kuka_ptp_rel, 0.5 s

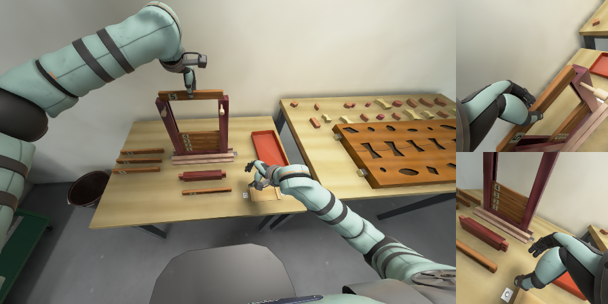R joints 15 37 -28 134 47 -90 87, 400 -125 837, 1 39 -92, 100 -3 0, 49, tips 13 8 104, 18 70 106, 3 70 106. L joints 95 41 -61 84 97 -100 86, 600 55 1063, -9 -1 -100, -99 12 9, 7, tips 14 -31 105, 18 -51 104, 3 -50 103. Torso joints 229. Base. Camera 147 -10 1344, 59 -8 -80, -11 -99 2

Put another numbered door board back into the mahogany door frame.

R: GRIP(49.2)
L: PTP_REL {A1 -0.67, A2 -0.14, A3 -0.20, A4 0.20, A5 -0.87, A6 0.65, A7 -0.05}
L: GRIP(0.0)
